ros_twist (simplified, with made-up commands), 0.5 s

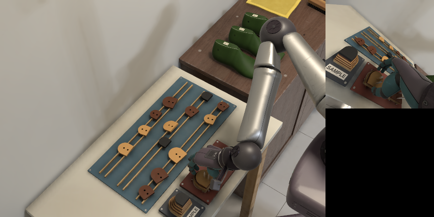R 389 159 47, 3 0 -100, 100 0 3, 53, tips 15 13 124, 24 80 125, 6 81 125, -10 43 56, -22 41 51. Base. Camera 29 710 1211, 42 -46 -78, -79 -61 -6

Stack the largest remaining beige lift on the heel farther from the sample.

twist: {linear: {x: 0.084, y: -0.017, z: 0.094}, angular: {x: 0.00, y: 0.00, z: -0.09}}
gripper: {position: 0.055}
thumb: {thumb_x: 0.000, thumb_y: 0.000, thumb_z: 0.000}
index: {index_x: 0.000, index_y: 0.000, index_z: 0.000}
middle: {middle_x: 0.000, middle_y: 0.000, middle_z: 0.000}
ring: {ring_x: 0.001, ring_y: -0.005, ring_z: 0.017}
little: {little_x: 0.001, little_y: -0.005, little_z: 0.013}
cmd_vel: {linear: {x: 0.000, y: 0.000}, angular: {z: 0.000}}
